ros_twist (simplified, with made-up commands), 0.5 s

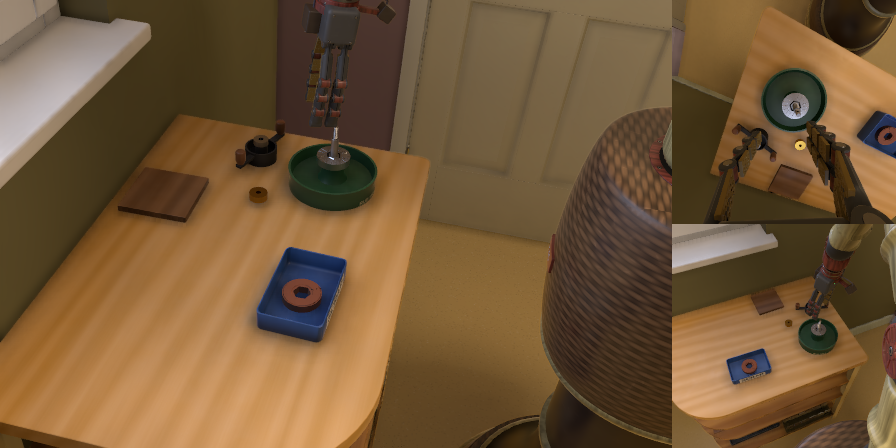R 605 -186 871, 10 6 -99, -49 87 0, 72. Base. Camera 349 854 1479, 15 -76 -63, -97 -25 7

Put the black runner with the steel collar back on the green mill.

twist: {linear: {x: 0.090, y: -0.023, z: -0.035}, angular: {x: -0.07, y: 0.08, z: 0.66}}
gripper: {position: 0.072}
cmd_vel: {linear: {x: 0.000, y: 0.000}, angular: {z: 0.000}}
